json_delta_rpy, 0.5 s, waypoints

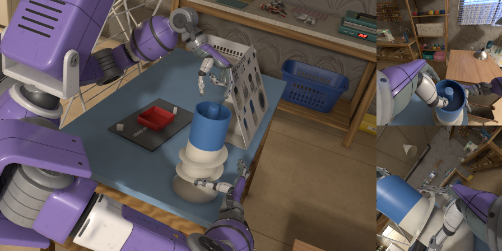R 583 51 116, -24 97 -2, 96 24 10, 96, tips 15 -36 107, 21 130 107, 4 130 108, -13 131 104. L 571 139 327, -14 -48 -87, -96 28 0, 33, tips 15 -14 124, 15 -80 125, 6 -44 74, -10 -40 66. Base. Camera 37 -702 807, 42 75 -52, 91 -39 17

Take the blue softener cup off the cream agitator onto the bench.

{"right": {"position": {"x": -13.7, "y": 53.3, "z": -0.2}, "rotation": {"roll": 0.0, "pitch": 0.0, "yaw": 0.5}, "thumb": {"thumb_x": -0.1, "thumb_y": -0.1, "thumb_z": -0.1}, "middle": {"middle_x": 0.1, "middle_y": -0.3, "middle_z": 0.3}, "ring": {"ring_x": 0.1, "ring_y": 0.7, "ring_z": -0.2}}, "left": {"position": {"x": 0.0, "y": 0.2, "z": -0.1}, "thumb": {"thumb_x": -0.3, "thumb_y": 0.2, "thumb_z": 0.3}, "index": {"index_x": 0.5, "index_y": 0.3, "index_z": -0.7}, "middle": {"middle_x": 0.0, "middle_y": 0.7, "middle_z": 0.7}, "ring": {"ring_x": 0.0, "ring_y": 0.0, "ring_z": 0.2}}}
